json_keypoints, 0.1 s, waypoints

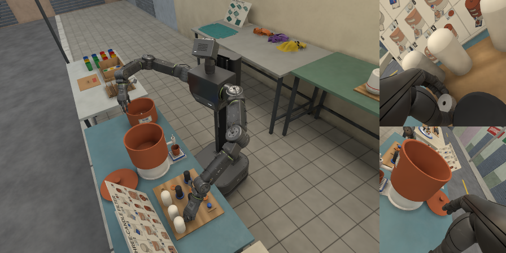R 519 -297 1036, 0 -1 -100, 70 71 -1, 81, tips 12 -11 103, 20 89 104, 5 90 105, -8 33 56, -18 33 51. L 657 401 743, 0 0 -100, -100 -8 0, 29, tips 13 -18 105, 20 -60 106, 5 -61 105, -9 -34 56, -18 -33 50. Base. Camera 951 893 1858, -45 -60 -66, -73 68 -11
{"right": {"points": [519.0, -296.6, 1155.7, 483.3, -333.1, 1036.0, 554.2, -261.7, 1035.4], "thumb": [12.2, -10.6, 103.1], "index": [19.8, 89.0, 104.3], "middle": [5.1, 89.9, 105.2], "ring": [-8.1, 33.5, 55.5], "little": [-18.2, 32.5, 50.8]}, "left": {"points": [657.8, 401.2, 863.1, 632.8, 399.3, 743.2, 682.0, 403.5, 743.0], "thumb": [12.6, -18.2, 104.6], "index": [19.6, -59.7, 105.8], "middle": [5.1, -60.6, 105.3], "ring": [-8.6, -33.5, 55.8], "little": [-17.9, -32.8, 50.2]}, "base": [0.0, 0.0, 0.000]}

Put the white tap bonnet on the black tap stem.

{"right": {"points": [518.1, -296.6, 1155.6, 483.7, -333.7, 1035.7, 553.7, -261.5, 1035.5], "thumb": [12.2, -10.8, 103.5], "index": [20.3, 89.3, 104.7], "middle": [5.6, 89.6, 106.0], "ring": [-8.1, 33.4, 56.3], "little": [-18.0, 32.5, 51.2]}, "left": {"points": [657.5, 402.0, 862.9, 634.9, 399.5, 743.0, 679.2, 403.0, 742.8], "thumb": [12.7, -21.7, 103.4], "index": [19.6, -56.0, 104.6], "middle": [5.1, -59.0, 104.0], "ring": [-8.7, -33.5, 53.9], "little": [-16.9, -32.8, 50.2]}, "base": [0.0, -0.2, 0.000]}
